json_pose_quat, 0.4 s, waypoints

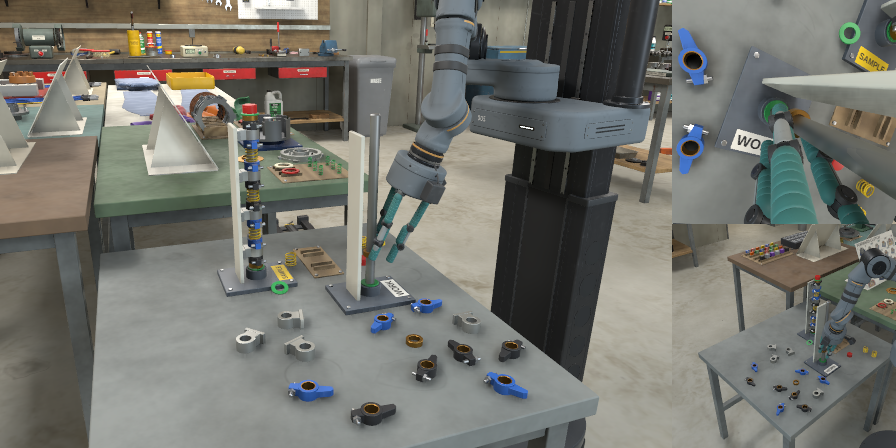R 475 59 101, 30 -21 -93, 80 -48 37, 35. Base. Camera 1066 917 529, -47 -82 -34, -87 49 1
{"arm": {"position": [0.475, 0.059, 0.101], "rotation": [0.168, 0.856, 0.481, 0.082], "gripper": 0.035}, "base": [0.000, 0.000, 0.000]}

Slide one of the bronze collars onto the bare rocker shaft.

{"arm": {"position": [0.476, 0.058, 0.047], "rotation": [0.163, 0.857, 0.481, 0.085], "gripper": 0.029}}
